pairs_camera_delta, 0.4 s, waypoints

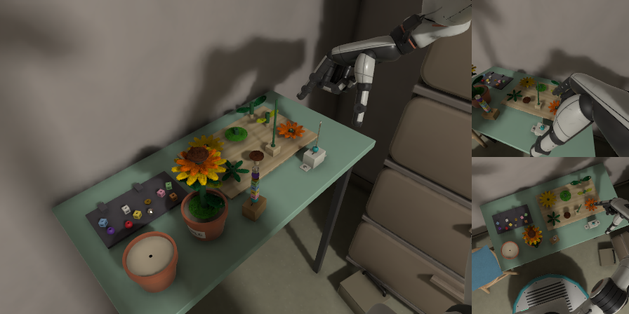R 226 -126 784, -35 88 33, -69 -48 55, 98, tips 22 -15 175, 22 146 177, 8 62 105, -14 57 93, -30 55 84. Base. Camera 1368, -2 -74 -67

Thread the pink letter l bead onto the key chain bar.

position x=-19 y=-8 z=+2 rotation rx=+1.0 ry=-0.7 rz=-0.7 grip=-15 thumb thumb_x=+0 thumb_y=+13 thumb_z=+2 index index_x=+0 index_y=-10 index_z=+1 middle middle_x=+0 middle_y=+0 middle_z=+0 ring ring_x=+0 ring_y=+0 ring_z=+0 little little_x=-1 little_y=+1 little_z=-1 | base forward=+0 left=+0 turn_left=+0.0
